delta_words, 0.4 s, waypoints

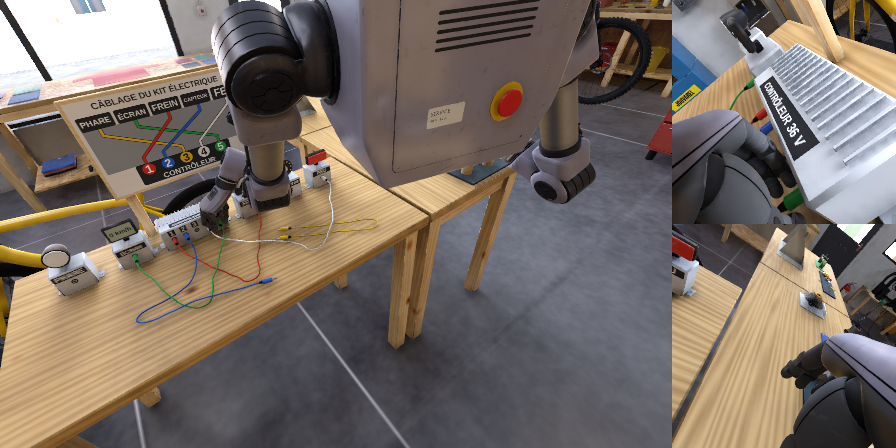R 295 458 951, -2 100 -1, -34 0 94, 96, tips 15 -12 123, 26 106 124, 5 106 125, -16 106 122, -40 102 103. L -437 624 806, 0 100 1, 82 -1 57, 21, tips 14 -28 124, 22 -65 125, 5 -64 125, -11 -41 61, -28 -39 54. Base. Camera 672, -5 63 77, 100 7 0

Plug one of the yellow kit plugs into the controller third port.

R right 0t500500500i500500500m500500500r500500500l500500500 L right 8 up 11 near 6 ccw 1 open 2t501500500i500500500m500498500r500501504l500501504
